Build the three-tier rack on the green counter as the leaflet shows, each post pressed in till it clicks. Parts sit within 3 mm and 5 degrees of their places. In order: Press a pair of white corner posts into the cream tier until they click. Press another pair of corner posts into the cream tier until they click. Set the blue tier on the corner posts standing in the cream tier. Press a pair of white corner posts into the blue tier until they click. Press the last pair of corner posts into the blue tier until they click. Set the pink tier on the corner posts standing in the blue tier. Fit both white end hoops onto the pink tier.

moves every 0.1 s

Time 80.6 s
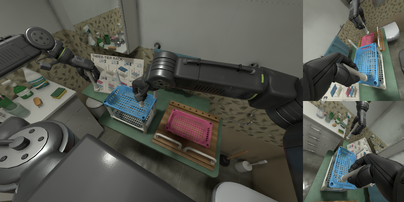C552 R490589322500600500435500576010t512528604i520549605m506552605r491536547l482535543e578547281 L433589348500600500403500476010t512472604i520450605m505450605r491464547l482465543e382549276 E528552

R501548498e499534501 L500547498e500502501
R500537497e499524500 L500536497t503483494m500505498
R499521497t503519493m499490496 L499521498t504481493i497512495m500506498
Lt504480492i497513494
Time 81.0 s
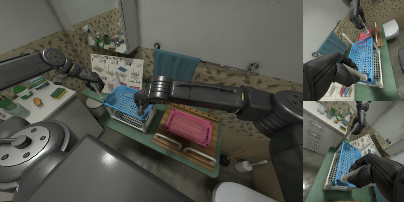C552 R490603321500600500435500576010t512528604i520549605m505552605r491536547l482535543e578556281 L433603347500600500403500476010t512472604i520450605m505449605r491464547l482465543e382549276 E528552

Rt503518493i498492497
Rt502512496i499495498m500493497 Li498513495
Lt503479492m500507497
R501499499 Lt503478491i497514494
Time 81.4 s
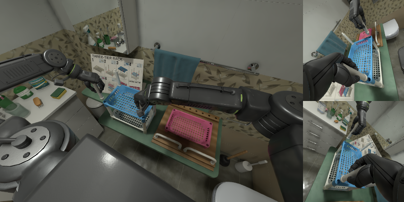C552 R490604321500600500435500576010t512528604i520549605m505552605r491536547l482535543e578556281 L433604347500600500403500476010t512472604i521450605m505449605r491464547l482465543e382549276 E528552

Rt502514495 Lt503479491
R501499499t502516495i498493498m500492497 L501499498t504480492i497513495
R502500499t502517494i498492497 L502498497m500506497
Rm499491496
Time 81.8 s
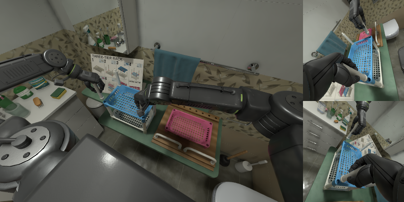C552 R490604321500600500435500576010t513528604i520550605m506552605r491536547l482535543e578556281 L433604347500600500403500476010t513472604i519449605m505449605r491464547l482465543e382549276 E528552

hold
Rt502516494i499493497m500492496
hold
hold
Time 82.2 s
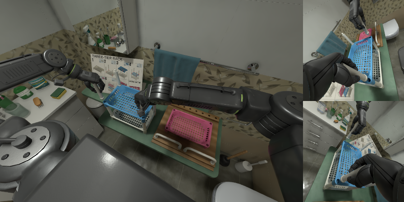C552 R490604321500600500435500576010t513528604i520549605m505552605r491536547l482535543e578557281 L433604347500600500403500476010t513472604i519449605m506449605r491464547l482465543e382549276 E528552

R500506498t502517493i498492497m499491496 L501507499
R499513498499500500500t502518493e496516500 L502514500499501501500
R499518498t502519493i498491497m500490496e498525498 L502518500
R499518498m500490496e497524498 L501518500t502479492
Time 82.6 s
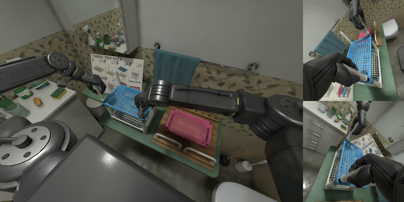C552 R490608321500600499435501576010t513528604i520549605m505552605r491536547l482535543e578561281 L433608347499600499403499477010t513472604i519449605m506449605r491464547l482465543e382550278 E528552

R500517498e499521497 L501517500
R500515498e499518497 L500515498
R500510498t502517493i498492497m500491496 L500510498
hold
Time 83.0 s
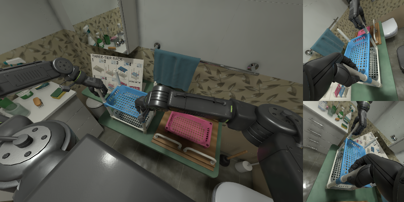C552 R490613321500600499435501576010t513528604i520549605m505552605r491536547l482535543e577568280 L433613348499600499403499477010t512472604i519449605m506449605r491464547l482465543e383550279 E528552

Rt502516494i498493497m500492497
Rt502519493i498492497m500491496
Rt503522491i498490496m500489495
R501501499t503526488i498488495m500487494
R501504499 L500504499
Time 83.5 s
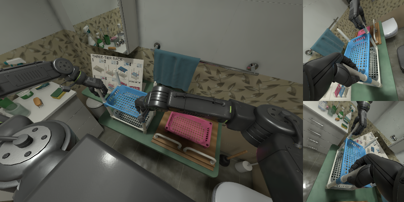C552 R489613322500600499435501576009t513528604i520549605m505552605r491536547l482535543e577568280 L433613348499600499403499477010t512472604i519450605m506449605r491464547l482465543e383550280 E528552

R500507500 L500507500
R500509500e497509499 L500510500
R500511501e497513498 L500512501t503478491i498514494m499507498
R500511501499500500500t503524489i498489496m499488495e499513497
